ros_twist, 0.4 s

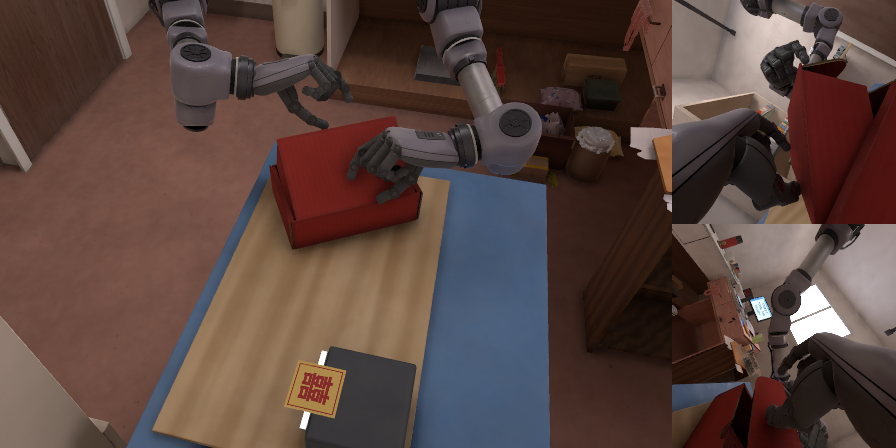R 356 2 972, 41 63 -66, -29 78 56, 27, tips 16 18 124, 23 76 126, 5 44 74, -11 40 66, -27 38 59. L 489 26 922, 13 -68 -72, 39 70 -60, 26, tips 14 -19 124, 23 -76 126, 5 -43 74, -11 -40 66, -27 -38 59. Base. Camera 1060 -167 1515, -64 16 -75, 24 97 0

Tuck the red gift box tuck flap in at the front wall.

right_twist: {linear: {x: 0.039, y: 0.001, z: -0.030}, angular: {x: 0.00, y: 0.00, z: 0.00}}
right_gripper: {position: 0.030}
right_thumb: {thumb_x: -0.003, thumb_y: -0.002, thumb_z: -0.001}
right_index: {index_x: 0.000, index_y: 0.000, index_z: 0.000}
right_middle: {middle_x: 0.000, middle_y: 0.000, middle_z: 0.000}
right_ring: {ring_x: 0.000, ring_y: 0.000, ring_z: 0.000}
right_little: {little_x: 0.000, little_y: 0.000, little_z: 0.000}
left_twist: {linear: {x: -0.001, y: 0.000, z: -0.001}, angular: {x: 0.00, y: -0.01, z: -0.02}}
left_gripper: {position: 0.033}
left_thumb: {thumb_x: 0.002, thumb_y: 0.006, thumb_z: 0.000}
left_index: {index_x: 0.000, index_y: 0.000, index_z: 0.000}
left_middle: {middle_x: 0.000, middle_y: 0.000, middle_z: 0.000}
left_ring: {ring_x: 0.000, ring_y: 0.000, ring_z: 0.000}
left_little: {little_x: 0.000, little_y: 0.000, little_z: 0.000}
cmd_vel: {linear: {x: 0.000, y: 0.000}, angular: {z: 0.000}}
